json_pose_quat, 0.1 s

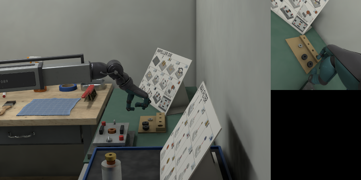R 747 -273 997, -6 1 -100, 96 -27 -6, 16, tips 17 23 104, 17 73 105, 7 36 86, -8 31 79, -18 32 70. Base. Camera -135 -1651 1573, 51 81 -28, 84 -54 -4
{"arm": {"position": [0.747, -0.273, 0.997], "rotation": [0.019, -0.795, -0.606, 0.020], "gripper": 0.016, "thumb": [0.017, 0.023, 0.104], "index": [0.017, 0.073, 0.105], "middle": [0.007, 0.036, 0.086], "ring": [-0.008, 0.031, 0.079], "little": [-0.018, 0.032, 0.070]}, "base": [0.000, 0.000, 0.000]}

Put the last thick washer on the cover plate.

{"arm": {"position": [0.789, -0.247, 0.976], "rotation": [0.007, -0.722, -0.692, 0.012], "gripper": 0.017, "index": [0.016, 0.073, 0.105], "ring": [-0.008, 0.031, 0.078], "little": [-0.017, 0.032, 0.070]}}
